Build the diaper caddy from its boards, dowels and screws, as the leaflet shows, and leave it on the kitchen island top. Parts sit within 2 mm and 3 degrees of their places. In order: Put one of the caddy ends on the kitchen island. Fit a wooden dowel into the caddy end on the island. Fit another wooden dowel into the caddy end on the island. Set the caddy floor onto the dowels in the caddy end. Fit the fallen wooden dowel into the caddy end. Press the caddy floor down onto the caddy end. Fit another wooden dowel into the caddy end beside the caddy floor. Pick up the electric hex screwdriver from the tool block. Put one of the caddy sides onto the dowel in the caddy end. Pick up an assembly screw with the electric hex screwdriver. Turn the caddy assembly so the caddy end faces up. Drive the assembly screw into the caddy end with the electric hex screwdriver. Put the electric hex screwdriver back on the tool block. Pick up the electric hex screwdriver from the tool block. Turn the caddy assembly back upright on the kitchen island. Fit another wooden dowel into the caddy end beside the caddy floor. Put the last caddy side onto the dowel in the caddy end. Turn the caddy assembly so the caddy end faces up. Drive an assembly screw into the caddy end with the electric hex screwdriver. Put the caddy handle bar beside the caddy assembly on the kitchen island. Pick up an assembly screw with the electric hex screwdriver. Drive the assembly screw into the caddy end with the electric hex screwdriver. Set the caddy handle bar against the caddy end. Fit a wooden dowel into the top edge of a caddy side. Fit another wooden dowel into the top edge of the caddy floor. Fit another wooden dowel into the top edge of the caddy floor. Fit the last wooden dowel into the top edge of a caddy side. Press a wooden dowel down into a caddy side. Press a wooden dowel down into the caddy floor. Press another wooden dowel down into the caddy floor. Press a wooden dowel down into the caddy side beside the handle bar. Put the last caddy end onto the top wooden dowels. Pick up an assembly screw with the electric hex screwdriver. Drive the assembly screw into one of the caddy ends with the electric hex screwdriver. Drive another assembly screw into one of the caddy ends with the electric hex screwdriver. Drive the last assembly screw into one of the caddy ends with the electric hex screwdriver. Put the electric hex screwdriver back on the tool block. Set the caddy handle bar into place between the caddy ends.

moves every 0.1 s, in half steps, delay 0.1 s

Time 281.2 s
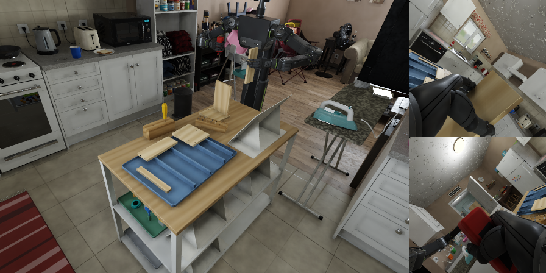C536 R547609703599497489489493401007t518524601i514549600m504538596r488542598l474553592e512624805 L585608617428506569569500572074t512502604i518417605m502416605r489416602l477422591e692603647

B501509486
B501505493
hold
hold
hold
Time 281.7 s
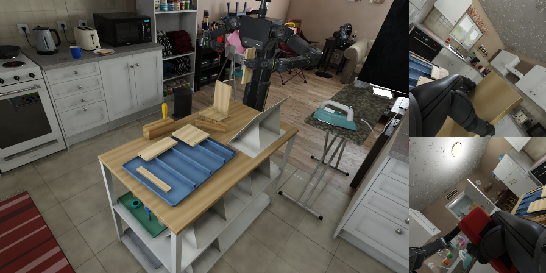C536 R547609703599497485485493401007t518524601i514549600m504538596r488542598l474553592e515624806 L583608616431506572572500569074t512502604i518417605m502416605r489416602l477422591e691603643

hold
hold
hold
R501502503 L502502504
R501516503e499518497 L502514504t505448489m501515500r500510501e498518499
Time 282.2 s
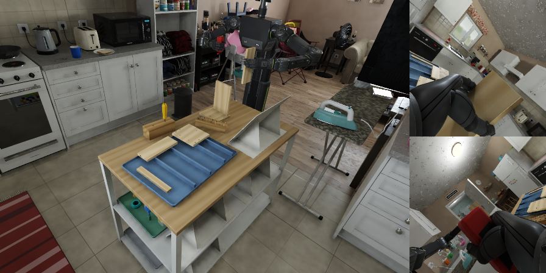C536 R547609703599497486485493401007t518524601i514549600m504538596r488542598l474553592e515624806 L582608616431506572572500570074t512502604i518417605m502416605r489416602l477422591e691603643

R502534504e499536497 L501532503e498536499
R502552504e501552498 L501552503e496554499
R501560503e503556499 L501560503e496560499
R501556503e501554498 L501558503e497556501
R501552503e499552497 L502554504e498554499
